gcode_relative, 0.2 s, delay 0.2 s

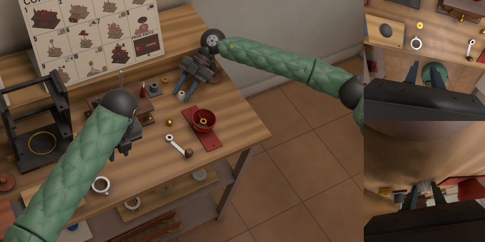R 857 116 798, -41 62 -67, -84 -55 0, 35. L 588 428 983, 0 0 -100, 12 -99 0, 30. Camera -17 624 2065, 49 -30 -82, -36 -93 12

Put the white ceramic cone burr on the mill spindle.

T1 G91 G1 X0.1 Y0.3 Z7.0 A0.0 B0.0 C0.0 S24.8
